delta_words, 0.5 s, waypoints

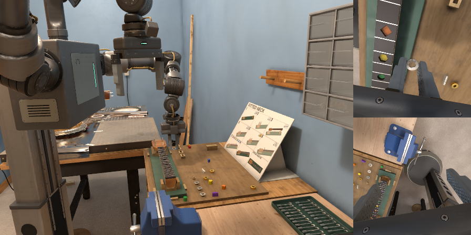R -92 75 646, 0 100 0, -73 0 -68, 110. L -31 417 1140, 0 100 0, 99 0 17, 20. Base. Camera 1417, -1 23 97, 100 4 0

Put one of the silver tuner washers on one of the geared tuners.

R up 1 tipaway 0 L left 73 up 9 away 105 tipaway 0 close 20 B500500500
